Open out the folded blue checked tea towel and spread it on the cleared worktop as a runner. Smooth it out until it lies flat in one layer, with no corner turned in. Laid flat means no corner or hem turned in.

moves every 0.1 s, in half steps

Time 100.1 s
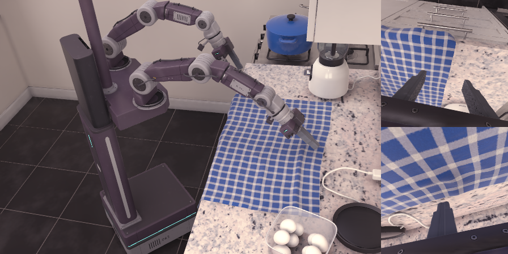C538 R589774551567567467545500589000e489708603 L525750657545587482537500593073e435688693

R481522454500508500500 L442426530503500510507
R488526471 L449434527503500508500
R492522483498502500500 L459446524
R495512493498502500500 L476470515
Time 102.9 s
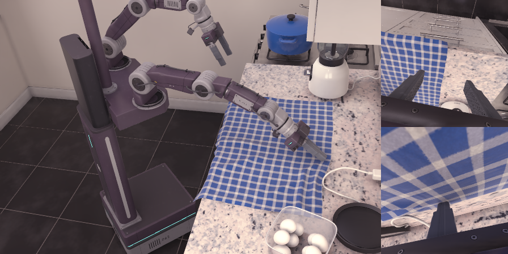C538 R595780543571558461548500588000e492726599 L515737663541590484536500593080e428679697

L498500500
hold
hold
L498498500
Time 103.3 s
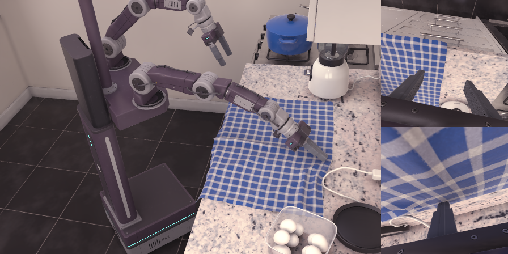C538 R596780543572558461548500588000e492727599 L515737662541590484536500593080e428679697

hold
hold
hold
hold
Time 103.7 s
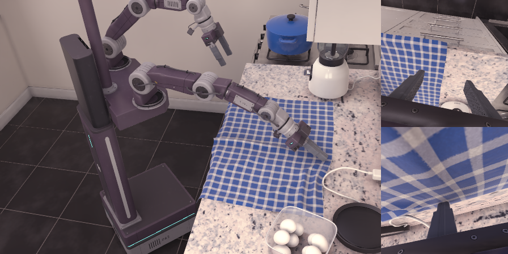C538 R596780543572558461548500588000e492727599 L515737662541590484536500593080e428679697

hold
hold
hold
hold
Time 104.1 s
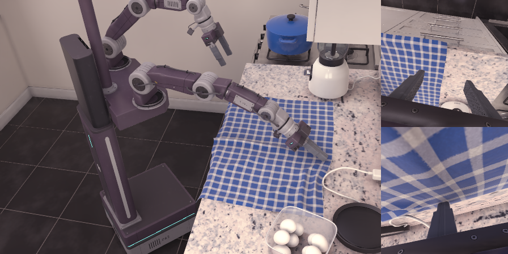C538 R596780543572558461548500588000e492727599 L515737662541590484536500593080e428679697

hold
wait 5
R475476493503504506518
R453454482506510511528
R438454460505512509500
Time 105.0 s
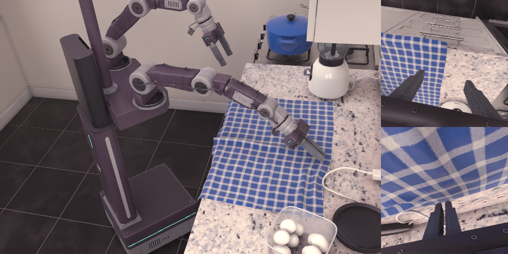C538 R592776541568561460551500586022e490719599 L516737662541590484536500593080e428679697

R433474443505512505515
R435492428503508504500
R443504427501506504500
R457520441
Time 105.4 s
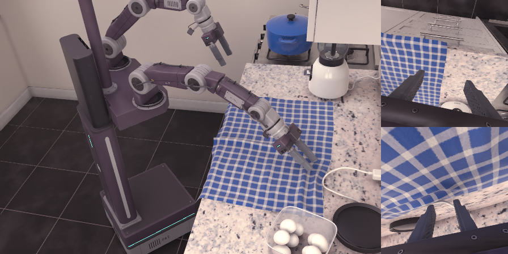C538 R579773527563564457556500583037e485714593 L515737662541590484536500593080e428679697

R472530461500502498500
R485524482
R493506495
hold
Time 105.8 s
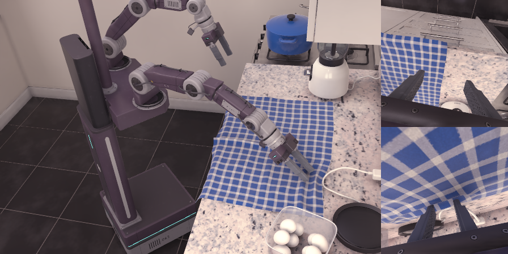C538 R576778522564564457557499582037e484718590 L515737662541590484536500593080e428679697

hold
R496502503
R496510503498500500500
R496512503
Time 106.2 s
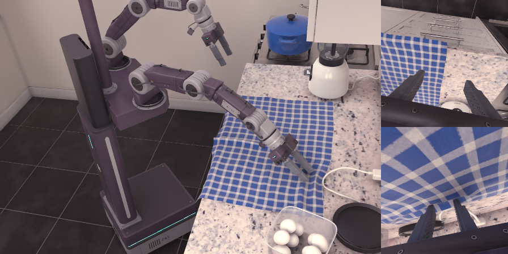C538 R576779522563564456557500582037e484718590 L515737662541590484536500593080e428679697

R496508503
R496506503
hold
R496504501500500502490
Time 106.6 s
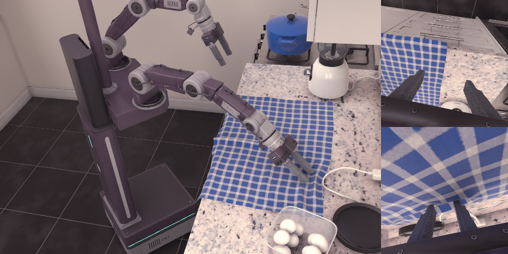C538 R576780522564563456557500582037e484718590 L515737663541590484536500593080e428679697

R498504500500500502490
R498504502500500502494
R496506503500500502504
R496504503
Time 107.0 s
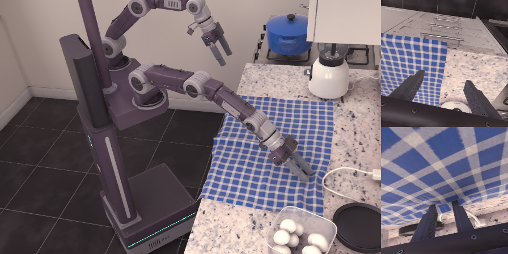C538 R576780522564563456557501582031e484719590 L515737662541590484536500593080e428679697

hold
R496504503500500500490
R496504503500500500490
R496504503500500502490
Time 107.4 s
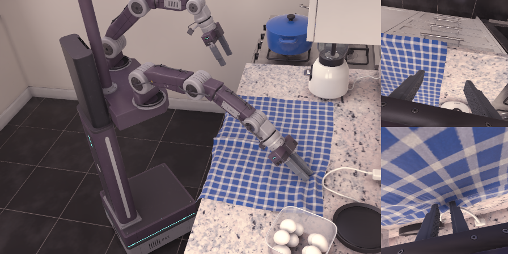C538 R576780522564563455557500582021e484718590 L515737662541590484536500593080e428679697

R496504503500500502503
R496504503500500502494
hold
hold
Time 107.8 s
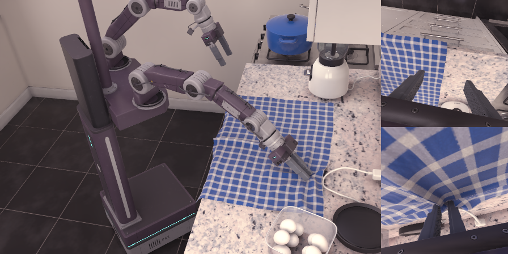C538 R576780522564563455557501582015e484718590 L515737662541590484536500593080e428679697

hold
R496504503502500500494
hold
R496504501500498502500
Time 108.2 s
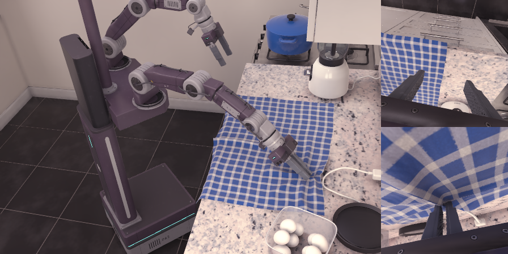C538 R576780522564563456557500582009e484718590 L515737662541590484536500593080e428679697

hold
R496506503500500502495
hold
R498504502502500502505
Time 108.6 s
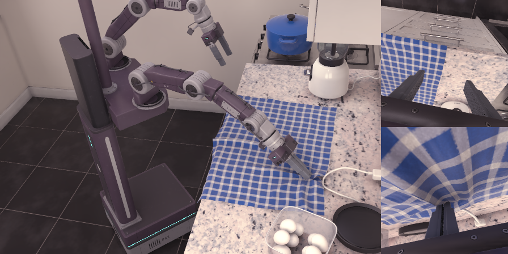C538 R576780522564563456557501582002e484718590 L515737662541590484536500593080e428679697

hold
hold
R496504503500500500495
hold
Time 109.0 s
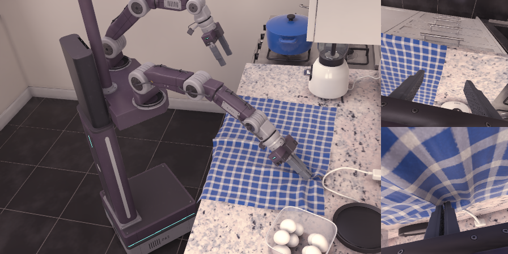C538 R576780522564563456557500582002e484719589 L515737662541590484536500593080e428679697

hold
hold
R496506503
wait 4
R496492503500500500500
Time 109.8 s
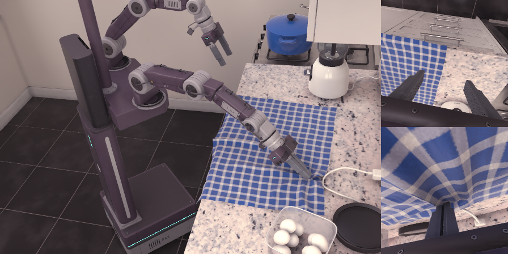C538 R576780522564563456557500582002e484718590 L515737662541590484536500593080e428679697

R496478503500500498500
R498462502495500493500
R497458505493500491500
R499462504492500489500
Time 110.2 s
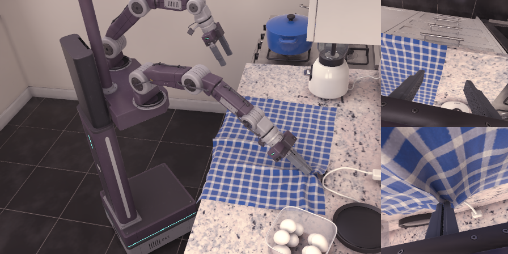C538 R576773522567558454557500582002e483712591 L515737662541590484536500593080e428679697

R502474500495500491500
R502486498
hold
hold
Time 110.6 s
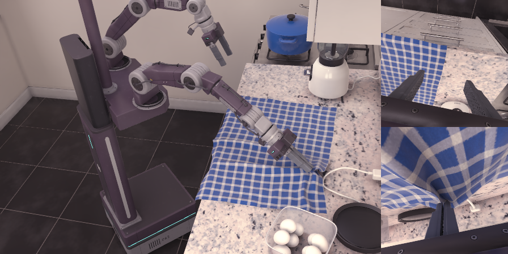C538 R577771522569555453557500582002e482710591 L515737662541590484536500593080e428679697

hold
hold
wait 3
R498492502497500496500
R498488500
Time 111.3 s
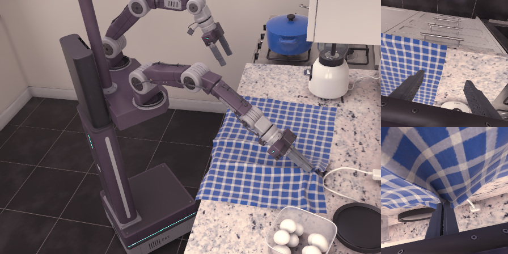C538 R577771522569555452557500582002e482710591 L515737662541590484536500593080e428679697

R498490500497500496500
hold
hold
hold
hold
